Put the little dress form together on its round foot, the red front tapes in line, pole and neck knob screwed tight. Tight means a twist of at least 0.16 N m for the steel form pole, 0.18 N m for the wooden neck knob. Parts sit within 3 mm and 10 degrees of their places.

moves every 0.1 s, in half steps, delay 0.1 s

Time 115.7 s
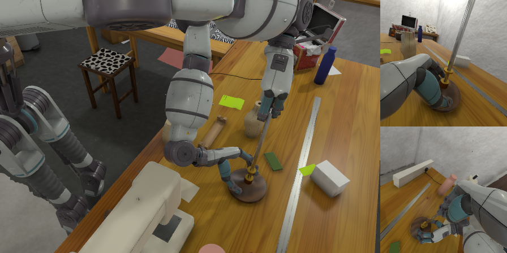C545 R555622387502600501451501413000t517557650i533552651m505566654e480534351 L549698386560569459433516428066t521488653i530400655m506402654e506592471

R502504492499518504500 Lt493497500
hold
Lt494497500m498503501
R500504492 Lm498502501
Rt506515493i496498498m501496497 Lt494496499
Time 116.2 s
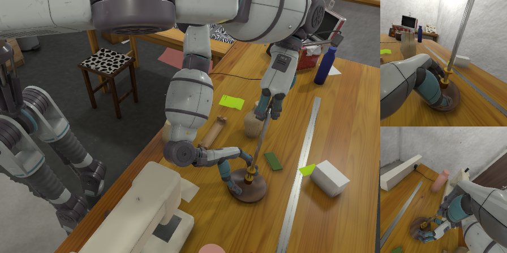C545 R555621387501600500444501417000t517557650i533552651m505566654e480535353 L549697386560569459432516428065t521486654i530400655m506401654e506592471

Rt505497500i497510502m500506500 Lt495496499
Rt504479503i500524504m500510500 Lm497502501
Rt505475504i501524504m500510500
Ri500526504m500514501 Lt496496499m497501501
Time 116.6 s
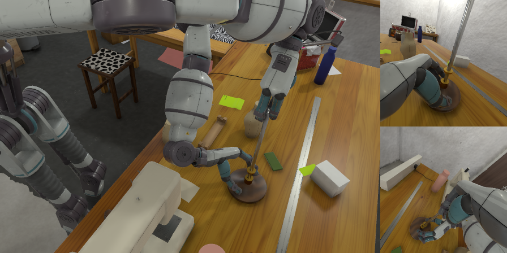C545 R555621387501600500445500417000t516551650i530561651m505572653e480535353 L549697386560569459432517428065t520486653i530400655m506401654e506592471

Rt503489501i500523501m501516502 Lt497496499
Ri499511500m501508501
Rt501499500i499502500m500501500
Ri499496500m500497500
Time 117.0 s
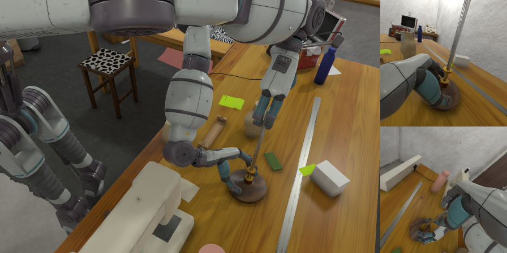C545 R554621386500600500444500417033t521533653i530587654m506586654e480535352 L549698385560569459432516428063t521484653i530400655m505400655e506592471

hold
Lt497498500m498501500
hold
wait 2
Lm499501501
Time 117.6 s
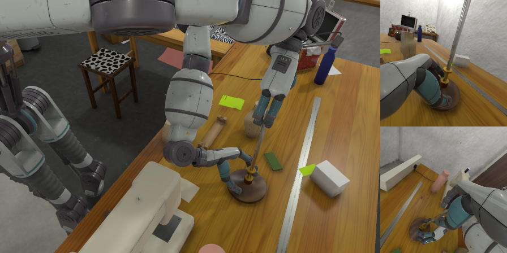C545 R554622386500600500445500417031t521532653i530584654m506584654e480535352 L549698386559569459432516429063t521484653i530400655m505400654e506592471

hold
Lt498499500
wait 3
R504504499
R504506499 Lm498500501
hold
hold
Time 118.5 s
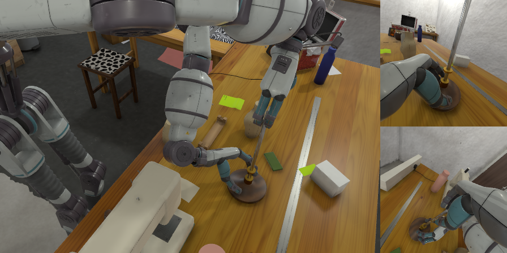C545 R555622386500600500445500417031t521532653i530584654m506584654e480535352 L549698386559569459432516428063t521484653i530400655m506400654e506592471

hold
R504486499t500497500i500503500m500503500 L501508502t498501500i500498500m498498501
R504468499t500494500i500506500m500506500 L501500502t498506500i500494500m498493501
R504442499t500491500i500509500m500509500 L501490502t498511500i500491500m498488500
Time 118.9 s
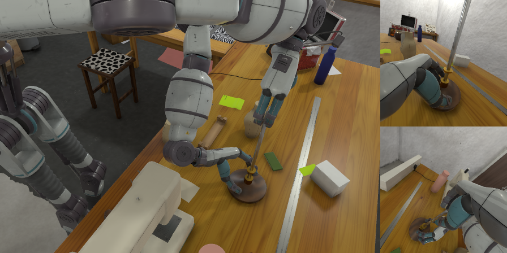C545 R555620386500600500445500417034t521531653i530585654m506585654e480535352 L548698386559570459432516429064t521484653i530399655m506400655e506592471

R498426499501498498500t500489500i500510500m500511500e487454494 L496478505t498515499i500490499m499485499
R493428494502490492500t500489500i500511500m500511500e477444477 L482462512t501512499i500489499m501489499
R487450486503478488500e470446457 L465452522t502510500i500489500m502491500
R482478476505466481500 L450444532499500502500t502509500i500490500m502492500
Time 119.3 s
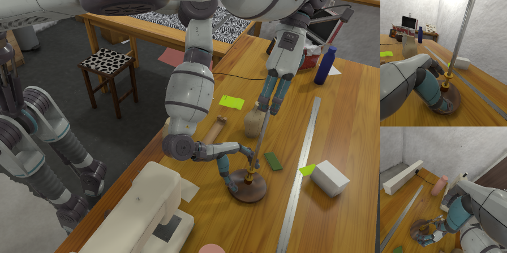C545 R554605385505600501451504413062t521517653i530599654m506599654e475523347 L545690388559570459432515428098t520501653i530383654m505382654e508586476

R479498471507458475500 L445438541496496505500t501508500i500491500m501492500
R478506467507454473500 L455438544489484511500m500495500
R476506466508454471500 L467444543481472518500
R475508468510452472500e435480397 L478456544473462524500e498490560
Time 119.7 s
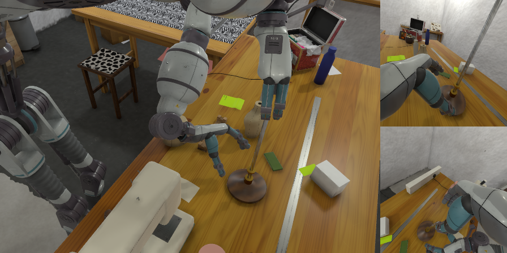C545 R551605379523597510483514402064t521516653i530600654m506600654e464515327 L536677397558571459439504421114t521509653i530374654m506375655e509579487

R475508468510452472500e431486398 L484464543470454527500e500474546
R476508466508452471500 L485468541470452527500e497478541
R477510465508454471500 L484470537470450525500e493496548
R479512463510454472500e422536390 L481476538470448525500
